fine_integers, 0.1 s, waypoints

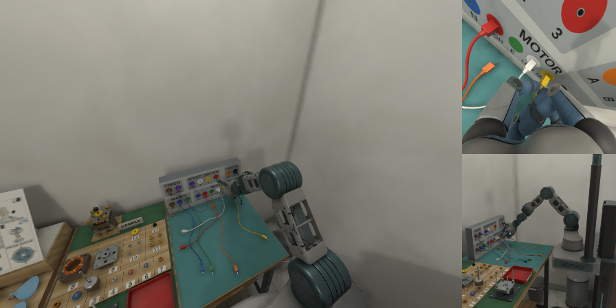R 679 -142 77, 70 2 -71, 2 -100 0, 0, tips 0 -9 156, -23 0 94, 0 8 156, 17 0 122. Base. Camera 21 126 762, 79 -35 -51, -41 -91 0
67908,-14156,7730,-29012,-334,-11844,0,0,-949,15626,-2282,0,9381,0,776,15564,1719,0,12206,0,0,0

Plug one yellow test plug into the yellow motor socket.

69524,-14097,7820,-28969,-248,-11981,0,0,-281,15659,-2372,0,9952,0,-68,15181,2470,0,10913,45,0,13
